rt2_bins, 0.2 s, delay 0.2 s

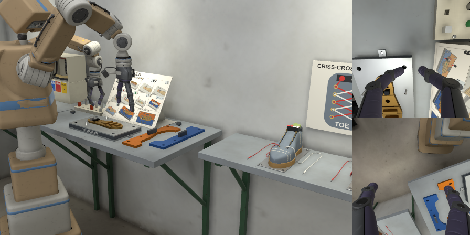R 327 -344 255, 0 0 -100, 0 100 0, 126, tips 0 -74 146, 0 74 147. L 401 336 102, -2 0 -100, 91 41 -1, 27, tips 0 22 146, 0 -22 146. Base. Camera -139 -1639 593, 45 85 -28, 88 -47 0

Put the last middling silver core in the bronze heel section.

0 128 128 128 128 128 128 0 128 128 128 128 128 128 143 157 119 128 127 128 199 128 128 128 128 128 128 128 128 128
